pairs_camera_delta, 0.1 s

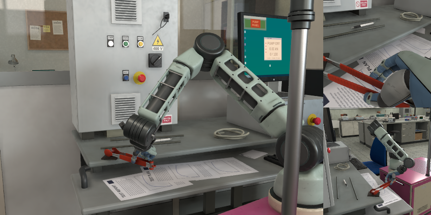R -88 190 1118, -44 75 49, 65 -12 75, 21, tips 13 21 104, 20 56 105, 6 54 105, -8 36 47, -18 35 43. Camera 1099, 0 -99 -16

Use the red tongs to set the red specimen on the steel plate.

position x=+0 y=+0 z=+0 grip=-13 thumb thumb_x=+0 thumb_y=+5 thumb_z=-1 index index_x=+0 index_y=-2 index_z=-1 middle middle_x=+0 middle_y=-1 middle_z=+0 ring ring_x=+0 ring_y=-1 ring_z=+2 little little_x=+0 little_y=-1 little_z=+2
